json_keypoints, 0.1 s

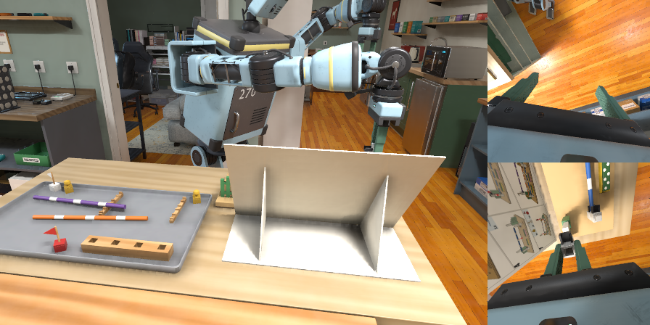R 659 -164 1062, 0 0 -100, -58 81 0, 22. L 347 431 1230, 0 0 -100, 0 100 0, 110. Base. Camera 918 -953 1339, -62 68 -40, 73 68 1
{"right": {"points": [660.0, -164.2, 1182.0, 671.8, -181.3, 1062.0, 647.2, -146.9, 1062.1]}, "left": {"points": [346.7, 430.8, 1349.9, 346.6, 495.6, 1229.8, 346.7, 365.6, 1229.9]}, "base": [0.0, 0.0, 0.000]}

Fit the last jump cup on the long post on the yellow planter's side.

{"right": {"points": [650.6, -173.2, 1178.1, 655.7, -181.1, 1058.1, 644.1, -164.5, 1058.2]}, "left": {"points": [346.6, 430.1, 1350.1, 346.5, 495.0, 1230.1, 346.6, 365.0, 1230.1]}}
